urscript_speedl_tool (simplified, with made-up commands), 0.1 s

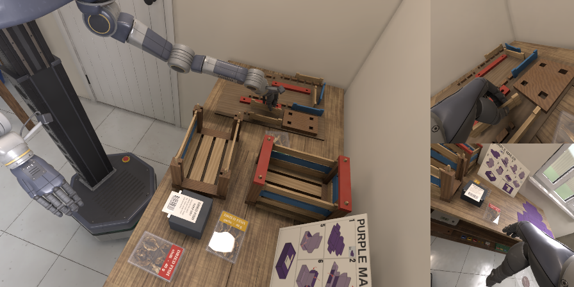R -376 633 307, 0 100 0, 82 0 -57, 96, tips 15 -12 123, 21 106 124, 4 106 125, -13 107 122, -28 104 102. L 314 764 834, 23 96 -12, -59 4 -81, 3, tips 16 -38 124, 21 -57 126, 4 -54 125, -13 -51 122, -28 -51 110. Base. Camera 826, 5 78 62, 100 -6 0

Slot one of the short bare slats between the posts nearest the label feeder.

right: speedl(in_tool([0.000, 0.000, 0.000, 0.00, 0.00, 0.00]), a=5)
right: rq_move(0)
right: set_thumb([0.000, 0.000, 0.000])
right: set_index([0.000, 0.000, 0.000])
right: set_middle([0.000, 0.000, 0.000])
right: set_ring([0.000, 0.000, 0.000])
right: set_little([0.000, 0.000, 0.000])
left: speedl(in_tool([-0.044, -0.016, -0.202, 0.05, 0.00, -0.17]), a=5)
left: rq_move(255)
left: set_thumb([0.000, 0.000, 0.000])
left: set_index([0.000, 0.000, 0.000])
left: set_middle([0.000, 0.000, 0.000])
left: set_ring([0.000, 0.000, 0.000])
left: set_little([0.000, 0.000, 0.000])
set_base([0.000, 0.000, 0.00])
